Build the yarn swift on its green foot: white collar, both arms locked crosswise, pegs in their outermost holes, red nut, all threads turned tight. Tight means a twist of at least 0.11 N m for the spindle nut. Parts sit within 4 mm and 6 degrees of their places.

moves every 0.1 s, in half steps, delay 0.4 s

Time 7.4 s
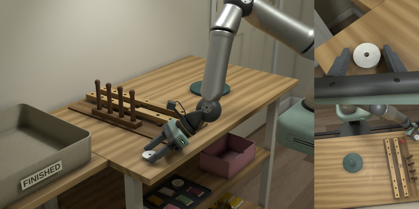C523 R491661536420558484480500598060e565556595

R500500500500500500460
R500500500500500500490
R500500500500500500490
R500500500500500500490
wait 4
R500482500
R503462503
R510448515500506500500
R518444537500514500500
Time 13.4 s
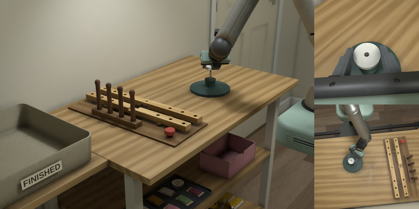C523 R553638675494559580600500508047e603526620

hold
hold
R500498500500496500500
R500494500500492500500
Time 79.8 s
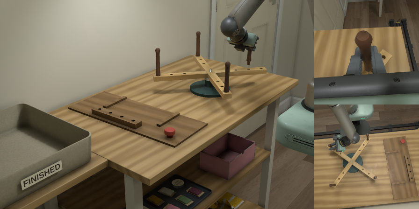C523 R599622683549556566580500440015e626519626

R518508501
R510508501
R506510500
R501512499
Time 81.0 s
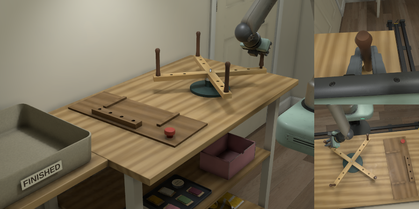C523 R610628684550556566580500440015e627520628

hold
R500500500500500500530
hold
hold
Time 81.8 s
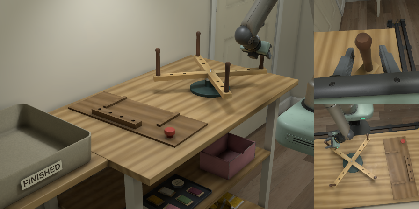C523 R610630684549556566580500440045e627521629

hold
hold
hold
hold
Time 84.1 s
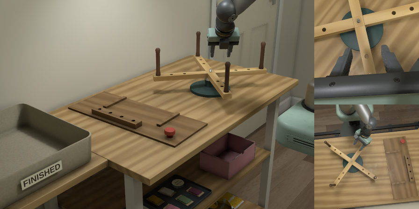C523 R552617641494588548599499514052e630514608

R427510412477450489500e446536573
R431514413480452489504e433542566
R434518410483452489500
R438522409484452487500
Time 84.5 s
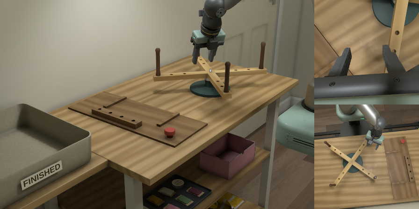C523 R536618624486595529589499545056e623518619

R445528407487456487500
R451532405490456487500
R456536407491458489500
R460542409494460489500
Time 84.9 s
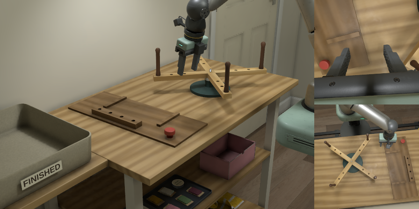C523 R522621605488599511567500574060e606528630

R469550409496464490500
R475556414497468494500
R485558430499472496500
R492556445497478497500
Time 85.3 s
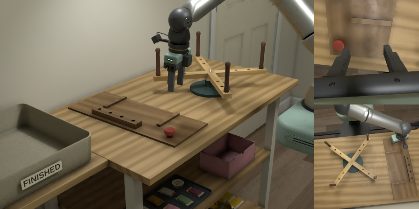C523 R512631581497600502536500593060e586541630

R498546467499486499500
R501530487500492500500
R501516496
hold
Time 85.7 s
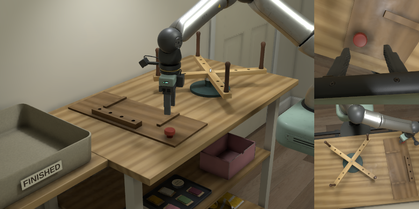C523 R509643567500600500518500598060e573552623

R500500500
hold
R500502500
R499518501
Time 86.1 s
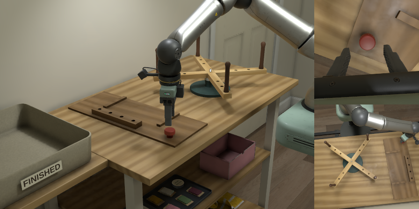C523 R509646566500600500515500599060e571555622

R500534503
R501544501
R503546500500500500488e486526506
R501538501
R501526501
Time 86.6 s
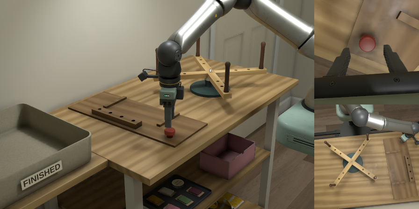C523 R509650566500600500515500599060e570556623

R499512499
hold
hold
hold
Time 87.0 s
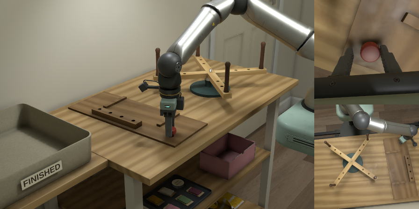C523 R509658567500600500515500599048e568560623

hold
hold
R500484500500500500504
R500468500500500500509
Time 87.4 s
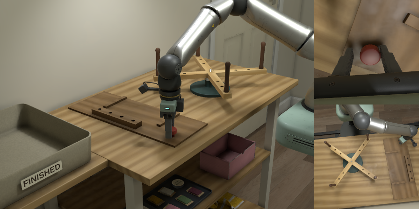C523 R509659566500600500515500599048e568561623

R500456500
R501454501500500500503
R501460501
R500472500
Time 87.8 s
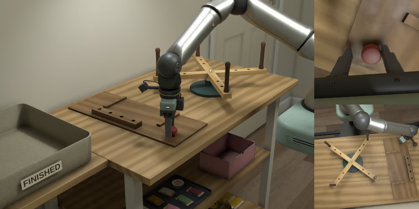C523 R509655566500600500515500599057e569559623

R500486500
hold
hold
hold
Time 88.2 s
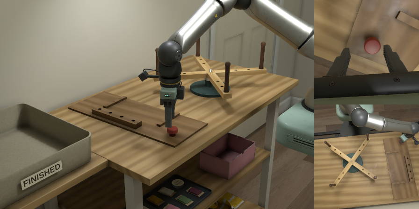C523 R509647566500600500516500599060e571555623

R506500506
R509500511
R510498513
R507500510
R506500506
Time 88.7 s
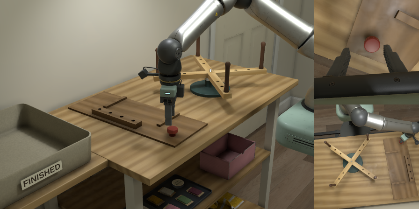C523 R509646566500600500515500599060e572555624

hold
hold
hold
R500518500
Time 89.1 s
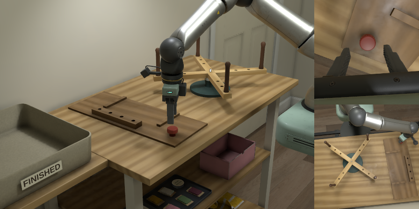C523 R511646569500600500516500599060e574553625

R500538500
R500548500
R499546501500500500488
R499536501
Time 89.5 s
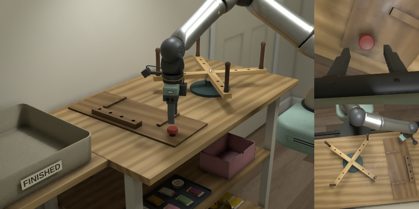C523 R511647569500600500515500599060e573554625

R500524500
R500512500
hold
hold
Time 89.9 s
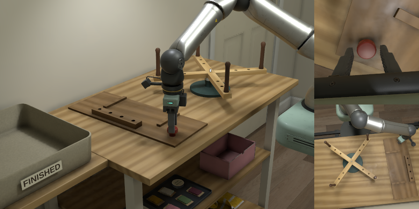C523 R511657569500600500515500599048e570558625

hold
R501500499500500500460
R501500499500500500460
R500500500500500500465
hold
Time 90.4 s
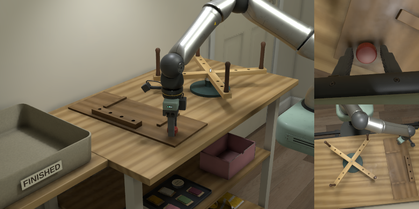C523 R511658569500600500515500599048e569559625

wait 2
R500482500
R500464503500498500500
R506450514500490500500
R513446530500482500500
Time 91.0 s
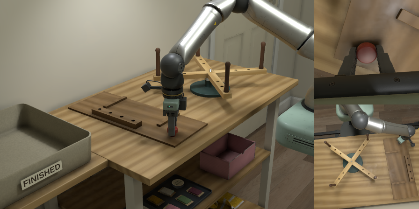C523 R511658569500600500515500599034e570559625

R523448553500472500500
R531452575500462500500
R537460589500454500500e562484571
R540468591500448500500
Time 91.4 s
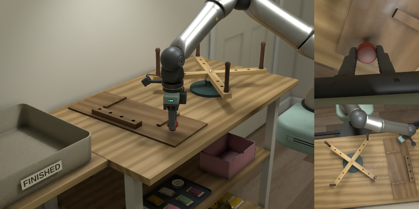C523 R512650571500600500510500599034e574554628

R540474594500446497500
R541476596500444497500
R540478594500440500500
R540480591500440500500
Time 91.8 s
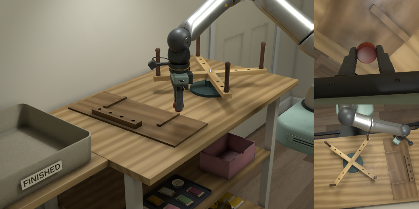C523 R519640588499600500480500598034e587549642

R540482591501438499500
R538484593501438499500e567522557
R538486593500438500500
R538488593500440500500
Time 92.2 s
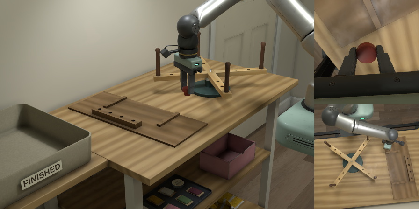C523 R529635611500600500436500577034e603550656

R538488593500440500500
R540488594501440499500
R541490596501442499500e566534536
R541494596500446500500
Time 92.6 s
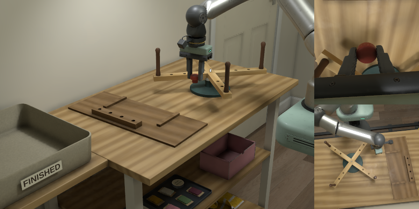C523 R536632629500600500410500544034e618555668

R541500596500450500500
R538504593501454499500
R534512580501462499500
R526520562500472500500
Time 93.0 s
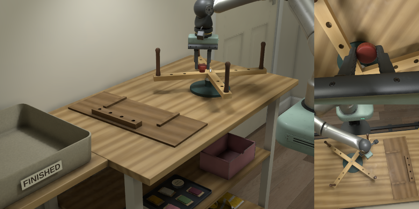C523 R545629653500600500400500497034e633562676

R516524538500482500500
R507524518501490499500e507522510
R503514506501494499500
R500504500500498500500
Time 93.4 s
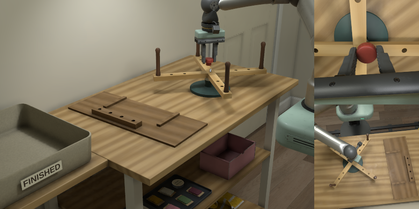C523 R552631669500600500404500471034e642568680

hold
hold
hold
R499500499
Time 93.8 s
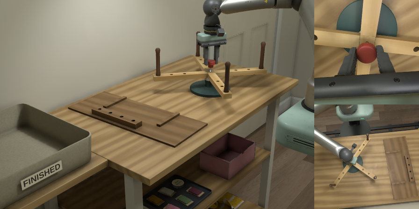C523 R554635673500600500407500464034e643571682

R499502499
R499504499
R500508500
R500510500
R500510500
R500508500
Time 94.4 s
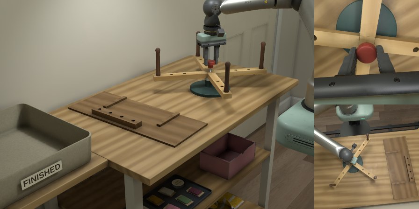C523 R553635673500600500407500464034e643571682

R500508500
R500510500
hold
hold
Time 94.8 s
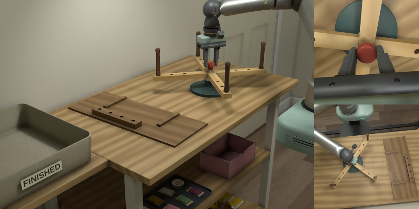C523 R553637673500600500407500464034e643572682

R500504500
R500498500
R500490500
R500486500
hold
R500498500
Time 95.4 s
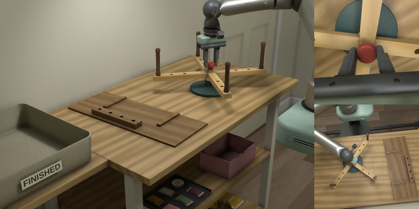C523 R553636672500600500407500464034e643572682

hold
hold
R500502500500494500500
R501504499500488500500
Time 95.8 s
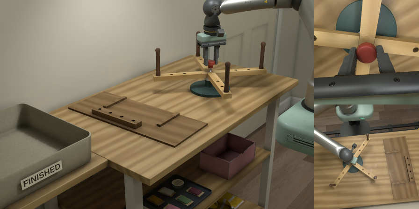C523 R553635673500600500407500464034e643571682

R501504499500488500500
R500502500500492500500
R500500500500496500500
hold
hold
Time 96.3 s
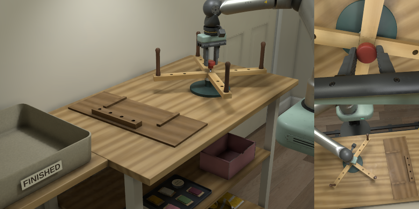C523 R554636672500600500409500458034e643572682

R500502503500492500500
R500504503500482500500
R500506500500476500500
R500506500500472500500
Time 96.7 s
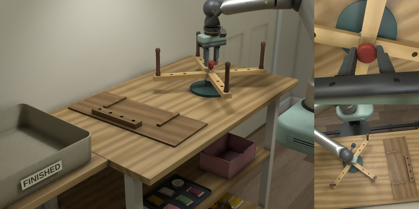C523 R554636672500600500410500456034e643572682

R500504500500468500500
R500504500500468500500
R500506500500476500500e500516506
R500506500500484500500
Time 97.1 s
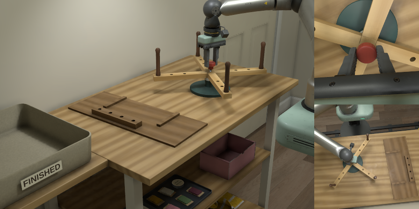C523 R554637673500600500419500441034e643574683

R500504500
R500502500
R500502500500500500500
hold
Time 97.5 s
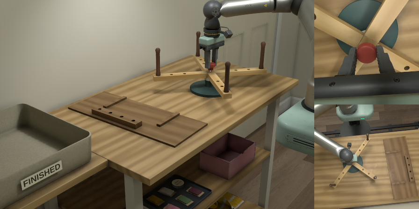C523 R554638673500600500432500427034e643576684

hold
R500500500500516500506
R500500500500536500500
R500498500500566500500
R500500500500592500500e498474490
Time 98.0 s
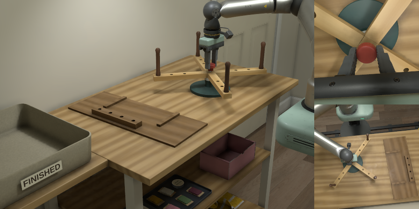C523 R554638673500600500432500427034e643576684

R500500500500602500500
R500500500500604500500
R500500500500604500500e497468486
R500500500500606500500
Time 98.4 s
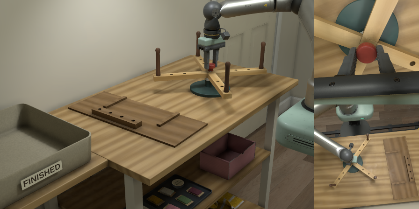C523 R554638673500600500406500465035e643572682

R500500500500606500500
R500500500500606500500e493466482
R500500500500604500500
R500500500500604500500
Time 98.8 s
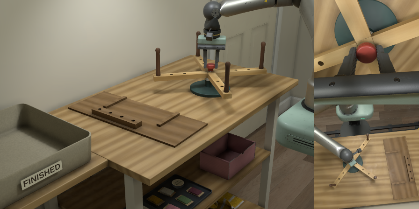C523 R554638673500600500406500533035e643565679

R500500500500606500500
R500500500501606499500e487464476
R500500500501604499500
R500500500500604500500
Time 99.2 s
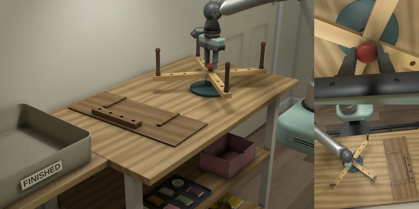C523 R554638673500600500458500591035e641557674

R500500500500606500500
R500500500500606500500
R500500500500604500500e483468469
R500500500500604500500
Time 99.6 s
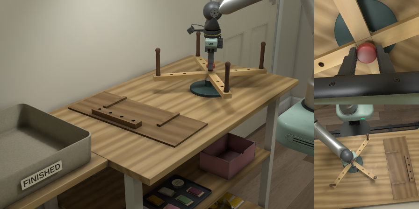C523 R554639673500600500535500594035e638548668

R500500500500604500500
R500500500500606500500
R500500500500606500500e480476469
R500500500500604500500
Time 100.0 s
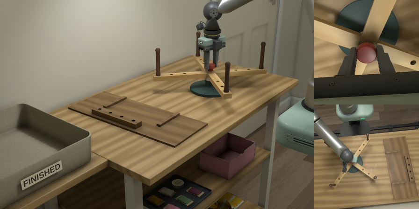C523 R554639673500600500595500531035e634541661

R500500500500604500500
R500500500500606500500
R500500500500604500500
R500500500500602500500
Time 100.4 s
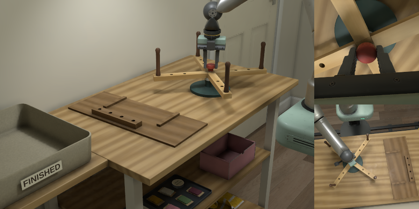C523 R554639673500600500588500453035e630535654

R500500500500590500500
R500500500500570500500e488492486
R500500500500540500500
hold
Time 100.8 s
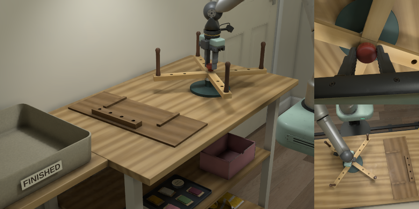C523 R554639673500600500538500407035e625530646

R500498500500502500500
hold
R500500500500498500512
R500500500500484500500
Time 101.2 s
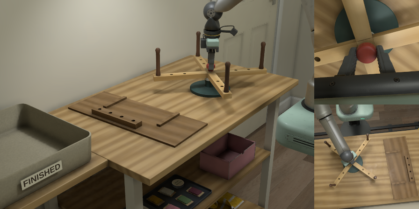C523 R554639673500600500496500400035e623529644

R500500500500466500500
R500500500500436500500
R499500499500410500500
R500500500500398500500
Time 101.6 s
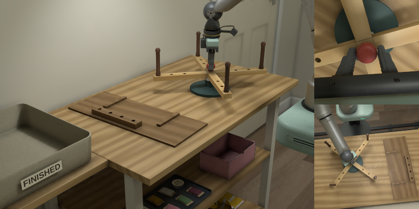C523 R554639673500600500504500400047e623529645

R500500500500396500500e523522534
R501500501500396500500
R501500501500398500500
R500500500500398500500
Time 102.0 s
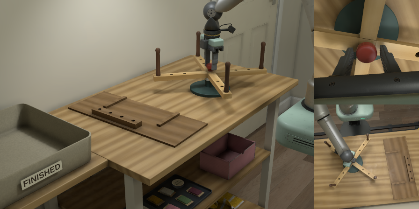C523 R553639672500600500558500418047e627532649

R500500500500396500500e522528535
R500500500500396500500
R500500500500396500500
R499500499500396500500
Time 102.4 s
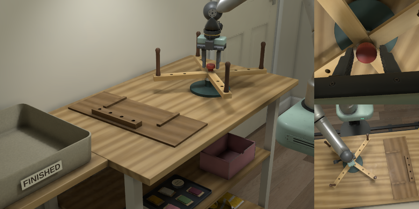C523 R554639673500600500600500493047e632537656

R500502500500396500500e520536536
R500502500500398500500
R500500500500398500500
R500500500500396500500
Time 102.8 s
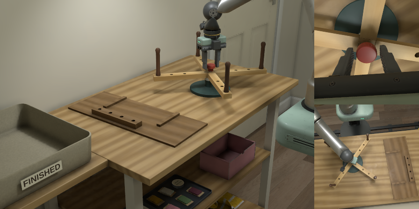C523 R553638673500600500581500558047e636543664

R500500500500396500500e516542529
R500502500500396500500
R500500500500396500500
R500500500500396500500
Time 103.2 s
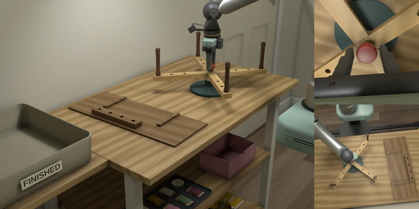C523 R554638673500600500516500599047e639551671

R500500500499398499500e506540523
R500500500499396499500
R500502500500396500500
R500502500500398500500e507538518
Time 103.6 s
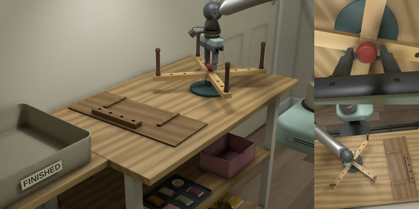C523 R554638673500600500434500575047e642560676

R500500500500396500500
R500500500500396500500
R501500499500398500500
R500500500500412500500e500530511
